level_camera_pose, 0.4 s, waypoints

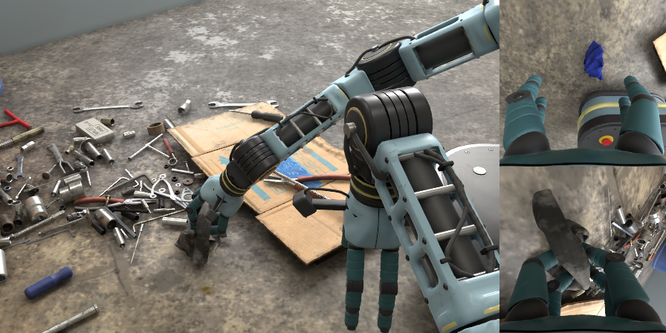R -121 749 860, -55 81 19, -77 -58 26, 1, tips 18 -18 129, 19 -1 130, -19 7 133, -19 -8 133. L 132 507 470, 0 100 0, 11 0 99, 112, tips 19 66 131, 19 -66 131, -19 -66 131, -19 66 131. Camera 813, -1 58 81, 100 2 0
R470687465445581519423442526001t500500500i500500500m500500500r500500500 L533627368500600500511500599112t500500500i500500500m500500500r500500500

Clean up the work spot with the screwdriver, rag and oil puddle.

R468699462445581519423441526000t501520491i500471477m500463473r500537473
